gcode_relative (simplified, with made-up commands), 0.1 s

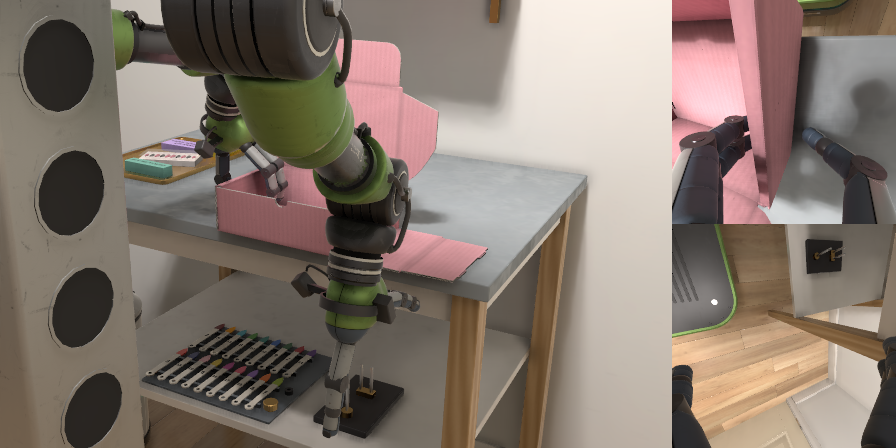R 246 -200 689, 41 -1 -91, 91 -3 41, 126, tips 0 -101 128, 12 100 130, -12 100 130. L 479 121 785, 17 -33 -93, 7 94 -32, 43, tips 0 29 144, 12 -31 146, -12 -31 147. Base. Camera -511 -556 1170, 83 45 -34, 48 -88 2

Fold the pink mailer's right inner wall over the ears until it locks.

T2 G91 G1 X0.0 Y0.0 Z0.0 A0.0 B0.0 C0.0 S61.2
T2 M100 (thumb) 0.0 2.3 0.3
